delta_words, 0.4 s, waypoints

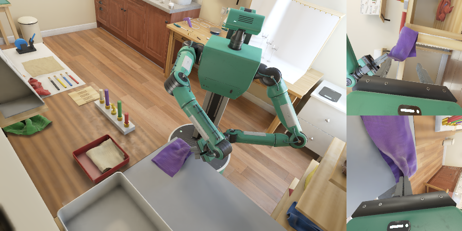R 228 862 699, -43 73 52, -51 -68 53, 2. L 324 945 799, -87 0 -49, 0 100 0, 71. Base. Camera 1727, 10 67 74, 99 -14 0

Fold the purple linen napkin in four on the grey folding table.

R right 3 down 3 near 2 tipaway 1 tipleft 1 close 2 L right 0 tipaway 0
